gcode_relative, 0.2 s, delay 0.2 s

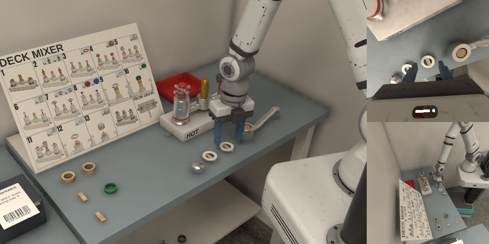R 390 190 40, 0 0 -100, 9 -100 0, 54. Camera -453 610 725, 78 -27 -57, -29 -95 4

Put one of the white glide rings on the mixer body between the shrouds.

G91 G1 X-0.1 Y-0.1 Z-4.8
